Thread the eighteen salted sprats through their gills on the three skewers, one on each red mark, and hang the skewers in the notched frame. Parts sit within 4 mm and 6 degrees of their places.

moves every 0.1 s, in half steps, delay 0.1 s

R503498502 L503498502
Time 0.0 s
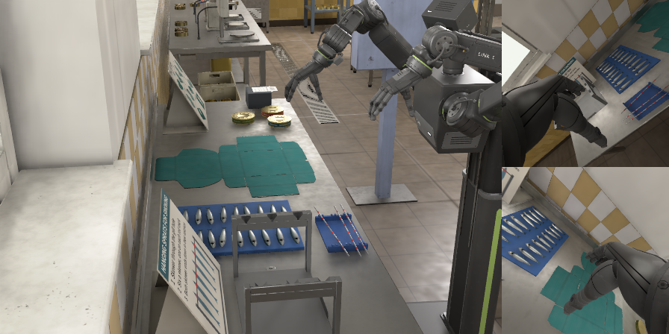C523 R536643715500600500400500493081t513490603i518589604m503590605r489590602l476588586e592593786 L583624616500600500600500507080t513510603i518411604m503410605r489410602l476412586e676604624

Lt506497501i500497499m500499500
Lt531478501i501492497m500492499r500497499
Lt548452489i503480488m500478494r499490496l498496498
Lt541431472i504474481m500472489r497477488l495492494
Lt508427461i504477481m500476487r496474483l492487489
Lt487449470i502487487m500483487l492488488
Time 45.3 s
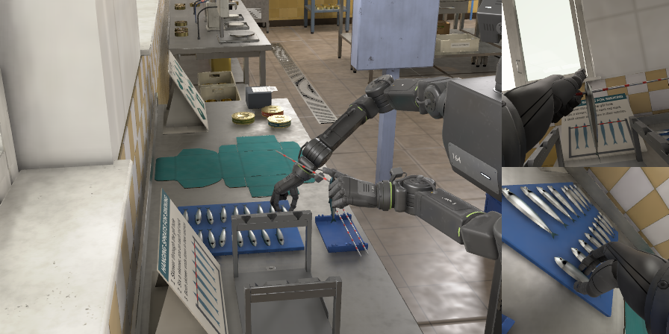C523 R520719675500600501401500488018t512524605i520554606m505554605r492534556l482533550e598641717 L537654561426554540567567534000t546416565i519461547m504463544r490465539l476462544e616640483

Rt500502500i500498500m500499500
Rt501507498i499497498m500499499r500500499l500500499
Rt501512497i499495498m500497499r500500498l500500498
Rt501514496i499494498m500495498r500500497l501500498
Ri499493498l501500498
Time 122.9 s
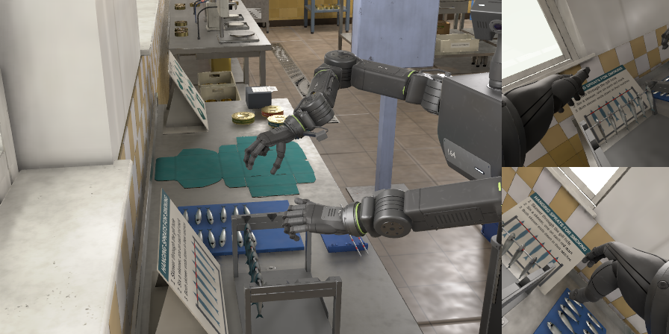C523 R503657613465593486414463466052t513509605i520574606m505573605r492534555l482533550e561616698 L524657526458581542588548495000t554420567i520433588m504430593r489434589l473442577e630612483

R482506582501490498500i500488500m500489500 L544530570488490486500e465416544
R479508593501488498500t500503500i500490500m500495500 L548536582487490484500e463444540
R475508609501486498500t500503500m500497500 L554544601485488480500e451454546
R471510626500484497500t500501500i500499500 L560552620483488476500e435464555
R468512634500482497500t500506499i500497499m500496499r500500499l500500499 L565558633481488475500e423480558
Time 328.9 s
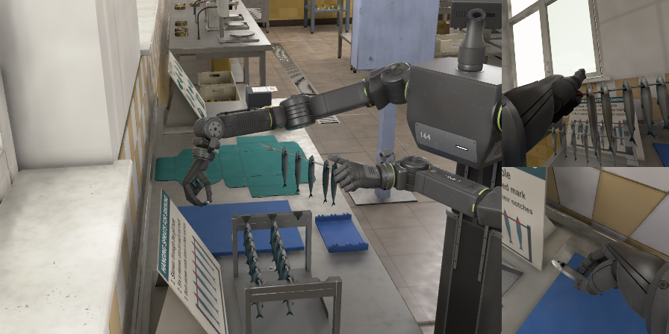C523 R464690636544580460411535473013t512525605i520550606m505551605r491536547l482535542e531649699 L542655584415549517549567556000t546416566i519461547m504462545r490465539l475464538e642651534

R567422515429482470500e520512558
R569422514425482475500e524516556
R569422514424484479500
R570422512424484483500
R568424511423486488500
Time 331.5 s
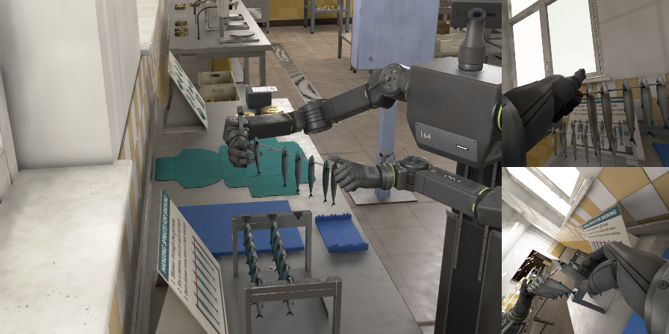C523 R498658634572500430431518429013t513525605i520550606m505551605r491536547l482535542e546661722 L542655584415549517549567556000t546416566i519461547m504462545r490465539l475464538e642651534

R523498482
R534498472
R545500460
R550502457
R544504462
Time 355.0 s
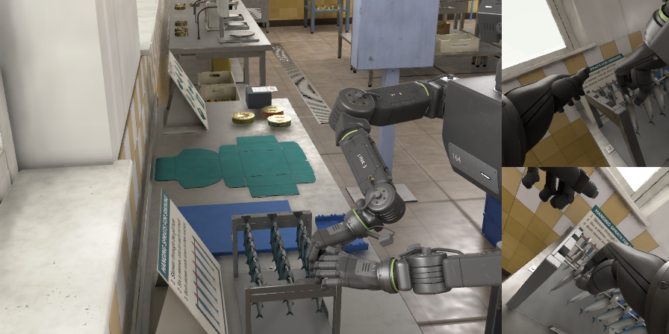C523 R533685535474597497404474488004t512527604i513551605m505537562r492534555l482533550e558621610 L538676510455578544585552495000t554420567i520433588m504429593r489434589l473443576e645634471

Rt501484500i500517500 L539444503
R504496505t500482500i500518500 L549428503
R503492507t500482500i500517500 L557420503
R506480509t500483500i500514500e500478503 L557418503e540456499
R510462514t500484499i500514498e501460506 L554422503e558456504
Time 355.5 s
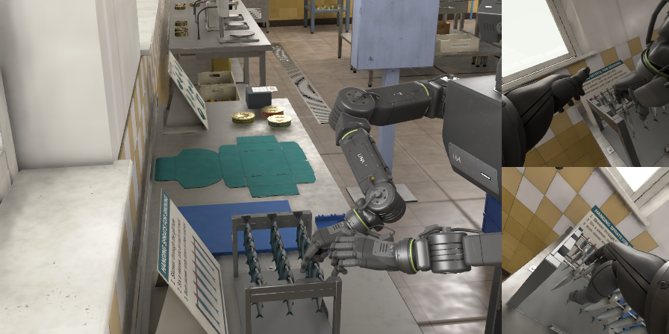C523 R533685535474597497404474488043t512502605i512578606m505537562r492534555l482533550e558620610 L546665510455578544585552495000t554420567i520433588m504429593r489434589l473443576e653625470

R512442525499496502500e496438519 L544438504e548466504
R510426541499492502500e493424539 L534454504e534476504
R497424574498484503500e487404574
R483430608498476506500e481404614
R472440639498470506500e480416652 L505492506
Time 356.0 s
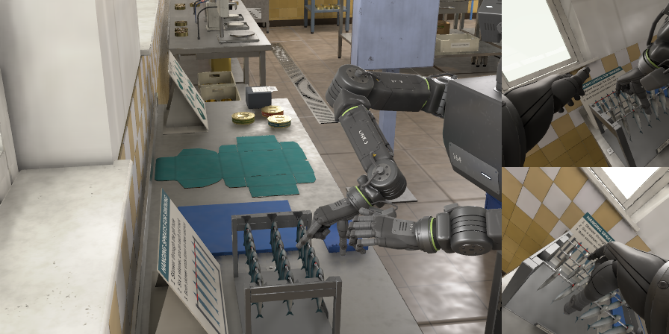C523 R534673543472596495406472483061t512489603i512589604m505537562r492534555l482533550e556608616 L553655510455578544585552495000t554420567i520433588m504429593r489434589l473443576e662618470

R464446656497466508500e485434679
R462450663497464508500e492464707
R463452665497464508500e509482718
R464454663497464508500e531498721
R467456652497466508500e547524716
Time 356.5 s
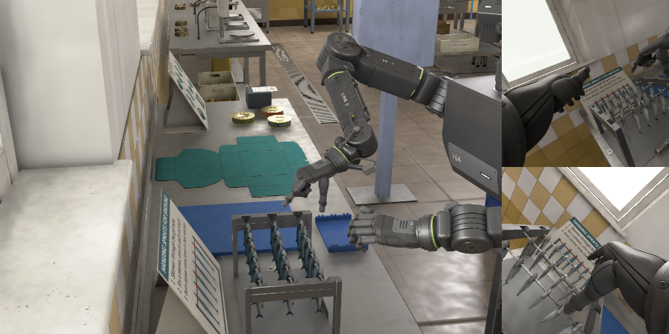C523 R526662572469594486414466462061t512489603i512589604m505537562r492534555l482533550e554596652 L553654510455578544585552495000t554420567i520433588m504429593r489434589l473443576e662618470

R473464625498472506500e549544681
R481472594498480506500e545540631
R487484557498488503500
R493492527499494502500
hold
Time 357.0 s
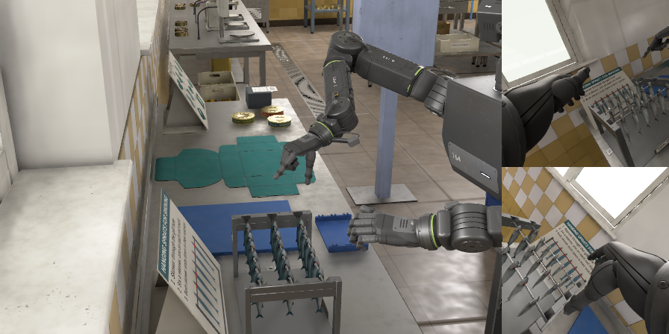C523 R521656593469593479423462449061t512489603i512589604m505537562r492534555l482533550e562601686 L553654510455578544585552495000t554420567i520433588m504429593r489434589l473443576e662618470

hold
R502498504
hold
hold
hold
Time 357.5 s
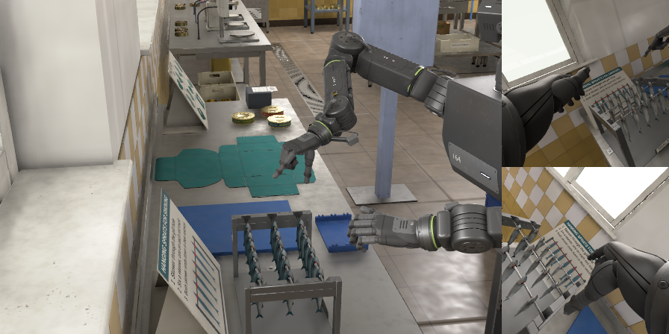C523 R520656593469593479423462449061t512489603i512589604m505537562r492534555l482533550e563601687 L553654510455578544585552495000t554420567i520433588m504429593r489434589l473443576e662618470

R509504480501506498500t500510501i500495501
R516512455502514497500t500516501i500489501
R528522417503524495500t500515501i500488501e449486384
R537528387503532492500t500512500i500488500e442488338
R547534367504538491500t500513500i500487500e449490304
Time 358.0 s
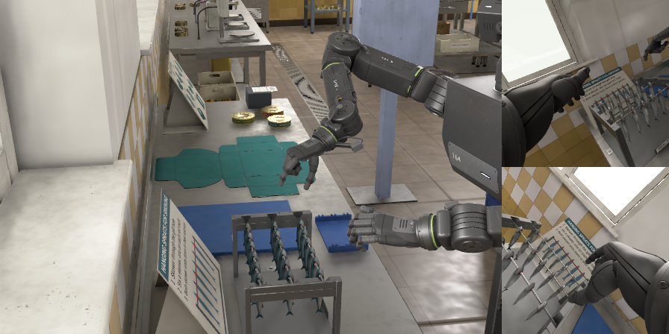C523 R523658586469594483418465455040t512505605i512577605m505537562r492534555l482533550e559600679 L553654510455578544585552495000t554420567i520433588m504429593r489434589l473443576e662618470

R551534357504542491500t500513500i500487500e473480281
R555536355504542491500t500511500i500488500e504468267
R553536361504542491500t500508500i500488500e533468272
R543542386503534492500t500503500i500494500e538490312
R528550415501526496500t501504499i501495499m500500499e530520362
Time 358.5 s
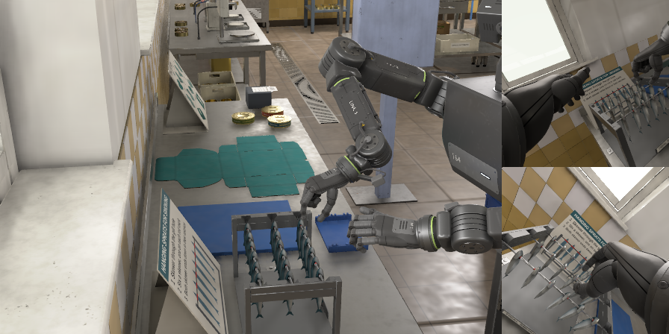C523 R533667556473596495405473482013t512521605i512557605m505537562r492534555l482533550e556595629 L553655509455578544585552495000t554420567i520433588m504429593r489434589l473443576e662618470

R509558448t500501500i500498500m500500501
R494564477i500499500e498556454
R487560494500502500500t500504499i500496499m500500499r500500499e490554479
R488552499t500501500i500499500m499500500r500500501
R492544501t500502500i500499500m499500500r500500501
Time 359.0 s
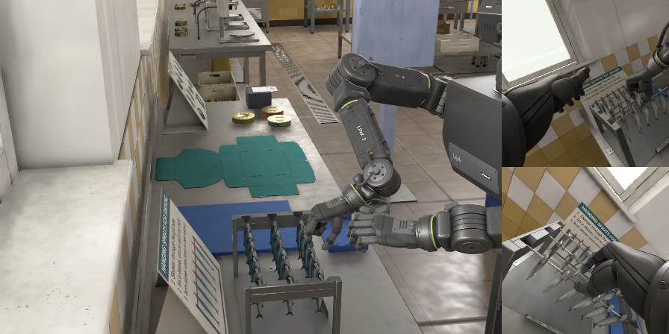C523 R533678549474597497404474488008t513524604i513553605m505537562r492534555l482533550e557602618 L553655510455578544585552495000t554420567i520433588m504429593r489434589l473443576e662618470

R494538501t500505499i500496499m500500499r500500499l500500499e491544496
R494530501t500501500i500501500m501500500r500500499l501500500
R495524504t500504499i500497499
R495514504t500498501i500502501m500500501r500500501l500500501
Rt500501500i500499500
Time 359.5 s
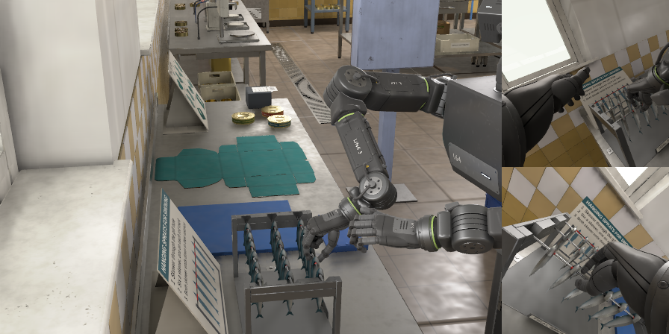C523 R531685549474597497404474488004t513528604i513552604m506536562r492534555l482533550e555609618 L553655510455578544585552495000t554420567i520433588m504429593r489434589l473443576e662618470

Rt501506499i501495499m500500498r500500498l500500499
Rt500499500i500501500m500500501r500500499l501500500
Rm500500501r500500501
Rr500500501l500500501
Rt500501501i500500501
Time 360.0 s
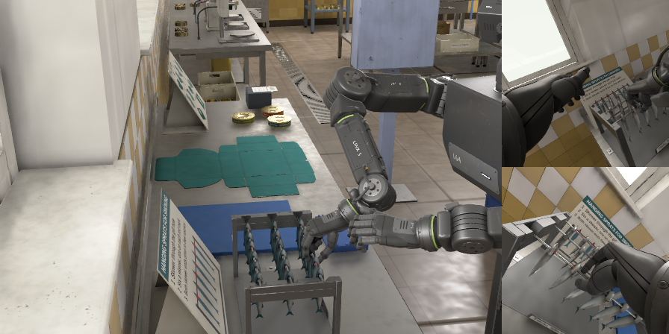C523 R531685549474597497404474488005t513527604i513553605m505536563r492534555l482533550e555610618 L553654510455578544585552495000t554420567i520433588m504429593r489434589l473443576e662618470

Ri500498501
Ri500497500
Rt500506499i500495499m500500499l500500499
Rt500501500i500498500m499500500l501500500
hold
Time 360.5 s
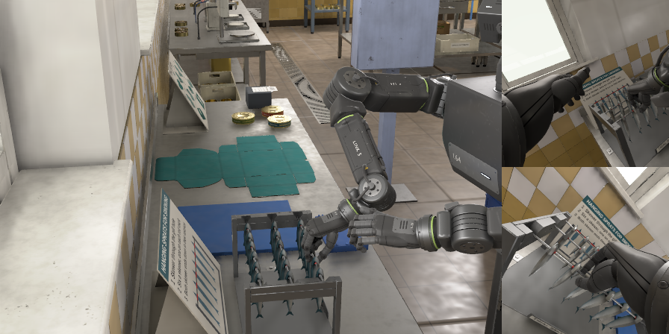C523 R531685549474597497404474488000t513531604i513549605m505537562r492534555l482533550e555610618 L553654510455578544585552495000t554420567i520433588m504429593r489434589l473443576e662618470

hold
R503498500
R502498497
R505498493
R504498491498500499500e499516494
R504498491e497522498
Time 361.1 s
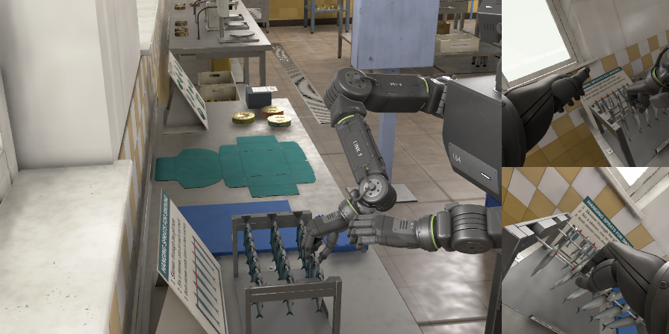C523 R531685548474597497404474488001t513530605i513549606m505537563r492534555l483533550e555610617 L553654510455578544585552495000t554420567i520433588m504429593r489434589l473443576e662618470

R503498492e496526499
hold
hold
hold
R501498506
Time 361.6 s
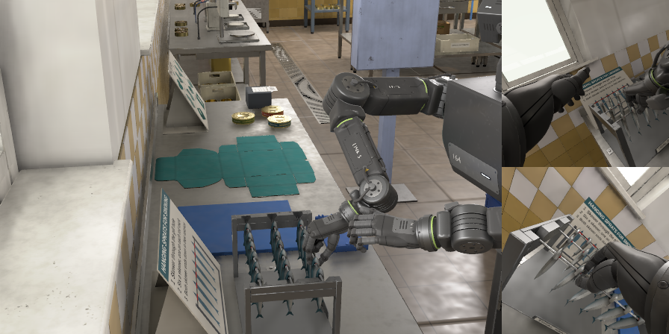C523 R531685546475597497404474488001t513530605i513549606m505537563r492534555l483533550e555613617 L553655510455578544585552495000t554420567i520433588m504429593r489434589l473443576e662618470

hold
hold
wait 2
Rt500498500i500502500
Rt499492500i499508500
Rt500487500i499513500
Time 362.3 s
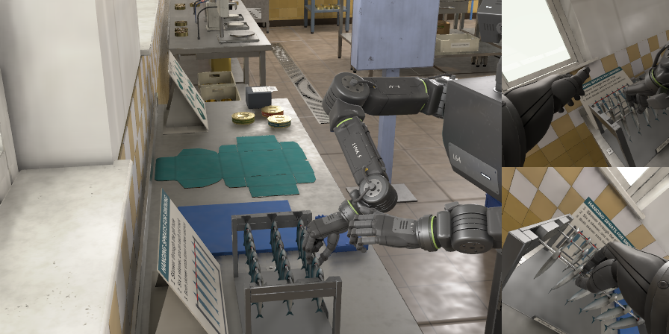C523 R531685546475597497404474488001t513529605i513549606m505537563r492534555l483533550e555613618 L553654510455578544585552495000t554420567i520433588m504429593r489434589l473443576e662618470

Rt500483500i499517500
Rt500482500i500518500
Rt500482500i500518500
Rt500482499i500517499
Rt500484498i500515498m501500500
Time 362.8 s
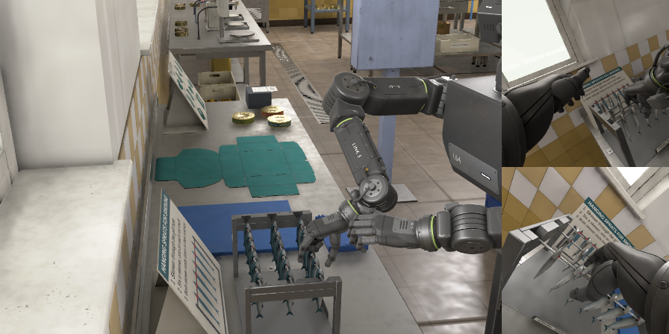C523 R531685546475597497404474488037t512506605i513574606m504537563r492534555l483533550e555613618 L553654510455578544585552495000t554420567i520433588m504429593r489434589l473443576e662618470

hold
hold
hold
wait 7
R502496504e505488493
R504488508e506476495
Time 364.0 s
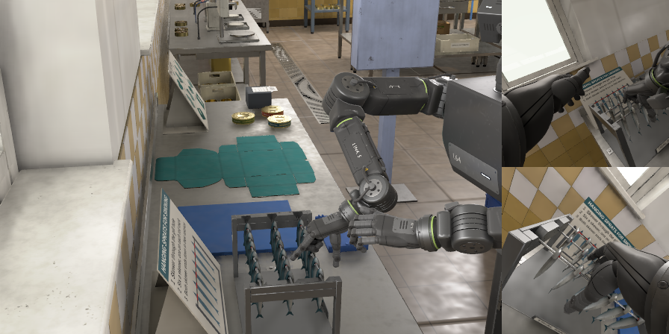C523 R531685546475597497404474488060t512490603i513589604m505537563r492534555l483533550e555613618 L553654510455578544585552495000t554420567i520433588m504429593r489434589l473443576e662618470

R508476510e508466496
R511456515e509450504
R511438522499498502500e514428512
R506428543499490502500e509418540
R495426570499482504500
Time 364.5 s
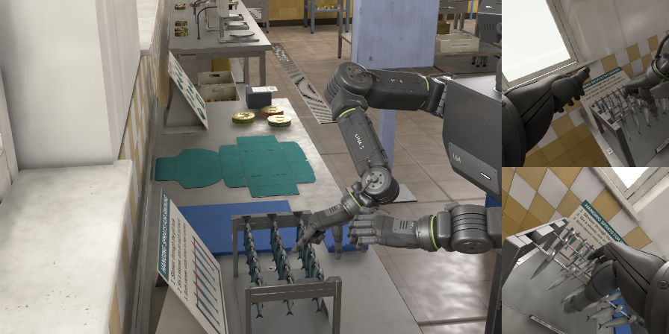C523 R532680548474597496404474488060t512490603i513589604m505537563r492534555l483533550e556605618 L553655510455578544585552495000t554420567i520433588m504429593r489434589l473443576e662618470

R482430602498474506500
R471436626499466509500
R465442641498462510500
R463444647498460510500e504502718
R465448644496460509500e517542734
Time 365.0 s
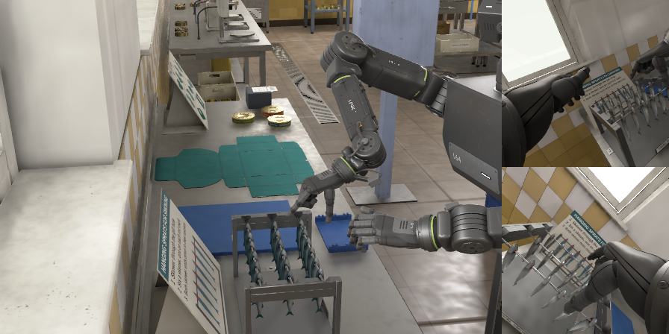C523 R528666567471595490409469471060t512490603i513589604m505537563r492534555l483533550e555592643 L553654510455578544585552495000t554420567i520433588m504429593r489434589l473443576e662618470

R467450635496462509500e536556720
R471460611496468509500e545548673
R480470581497478508500e542538622
R488482548
R496492524500494503500
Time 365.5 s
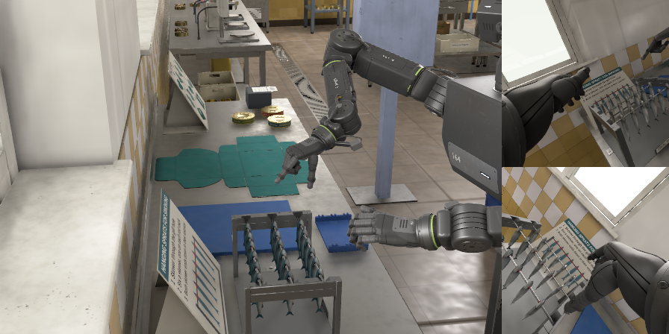C523 R522657591469593480421463452060t512490603i513589604m505537563r492534555l483533550e561599682 L553654510455578544585552495000t554420567i520433588m504429593r489434589l473443576e663618470

R499496509
R500498503
hold
hold
hold
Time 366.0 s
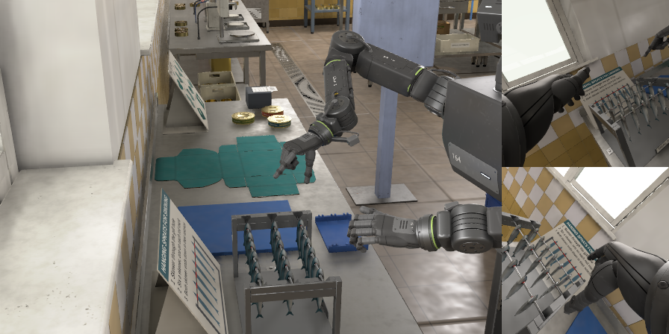C523 R521656593468593480423462449060t512490603i513589604m505537563r492534555l483533550e563601686 L553654510455578544585552495000t554420567i520433588m504429593r489434589l473443576e662618470

hold
hold
hold
hold
hold
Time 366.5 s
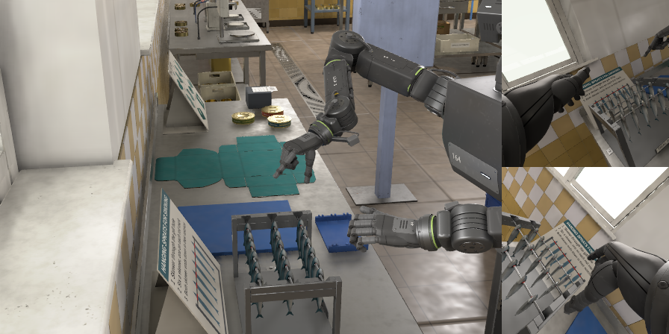C523 R521656593468593480423462449060t512490603i513589604m505537563r492534555l483533550e563601686 L553654510455578544585552495000t554420567i520433588m504429593r489434589l473443576e662618470

done
